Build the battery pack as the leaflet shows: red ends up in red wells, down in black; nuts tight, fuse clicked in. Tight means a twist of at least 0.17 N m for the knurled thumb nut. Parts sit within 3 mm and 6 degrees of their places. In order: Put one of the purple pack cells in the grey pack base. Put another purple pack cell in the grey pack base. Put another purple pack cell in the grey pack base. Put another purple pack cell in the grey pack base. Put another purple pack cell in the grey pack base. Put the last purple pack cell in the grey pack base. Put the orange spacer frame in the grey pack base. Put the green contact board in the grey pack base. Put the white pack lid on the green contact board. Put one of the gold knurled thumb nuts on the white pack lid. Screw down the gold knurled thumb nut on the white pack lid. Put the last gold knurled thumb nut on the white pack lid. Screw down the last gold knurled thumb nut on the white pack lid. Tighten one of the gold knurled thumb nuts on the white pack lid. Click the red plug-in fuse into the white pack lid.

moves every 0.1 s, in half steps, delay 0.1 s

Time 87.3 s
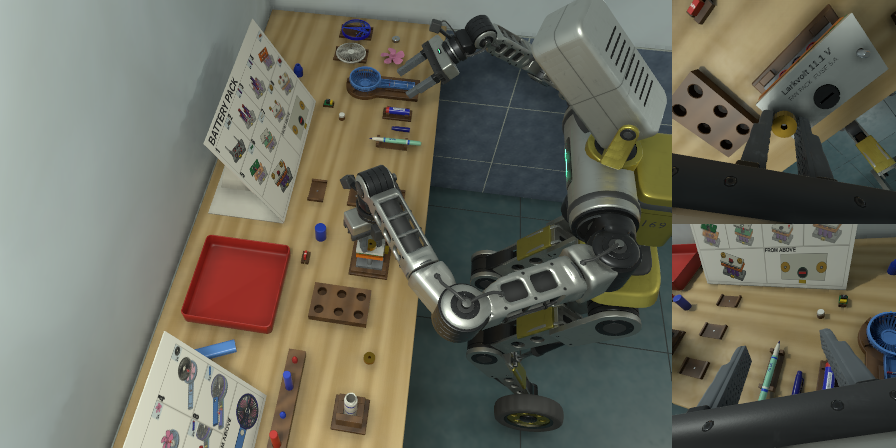C555 R539762538420557482478500598072e637774566 L516780429499600500595501530024e551735366

L500500500500612500500
L500500500500612500500
L500500500500610500500
L500500500500610500500
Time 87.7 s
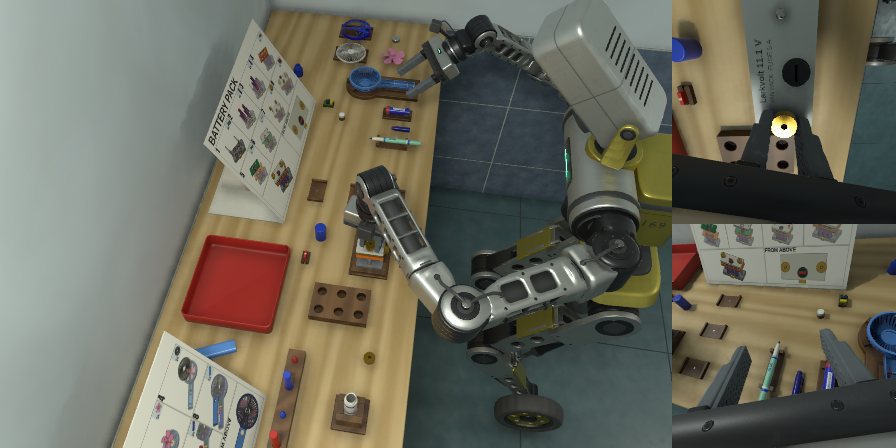C555 R539762538420557482478500598072e637775566 L516780429499600500586501449024e551735366

L500500500500610500500
L500500500500610500500
L500500500500612500500
L500500500500612500500
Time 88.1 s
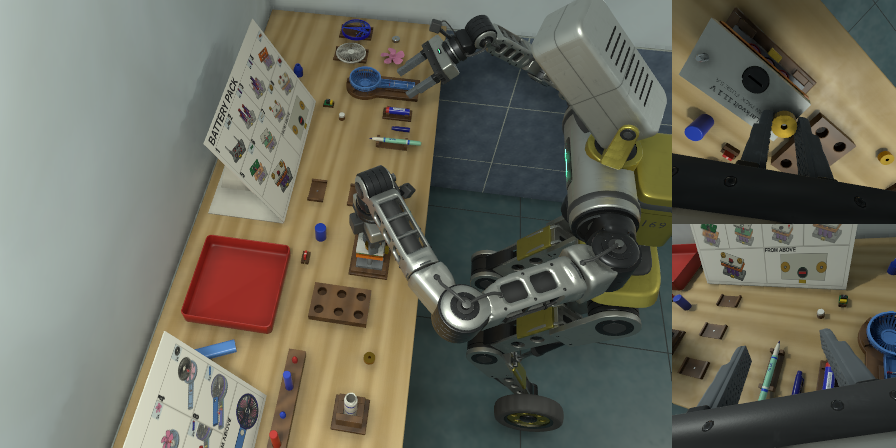C555 R539762538420557482478500598072e637775566 L516780429500600500522500402024e551735366

L500500500500610500500
L502500499500610500500
L502500499500604500515
L500500500500568500508e499494498
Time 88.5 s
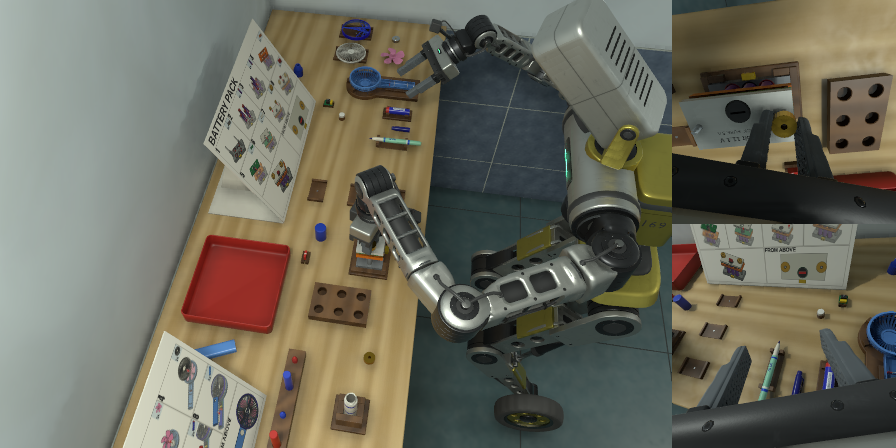C555 R539762538420557482478500598072e637775566 L516780429500600500442500418024e551735366

L500500500500528500500
hold
hold
L500500500500500500500
